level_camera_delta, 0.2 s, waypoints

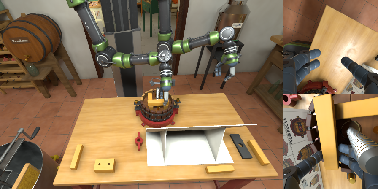R 107 576 556, -2 99 -16, -2 16 99, 28, tips 0 -22 145, 12 22 146, -12 23 146. L 466 517 692, 0 100 0, 36 0 -93, 40, tips 0 29 146, 12 -27 147, -12 -28 147. Base. Camera 730, -2 68 73, 100 3 0

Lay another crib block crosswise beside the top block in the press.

R500482500500500500502t500498500i500500500m500500500 L500500500500500500501t500500500i500500500m500500500 B500500500
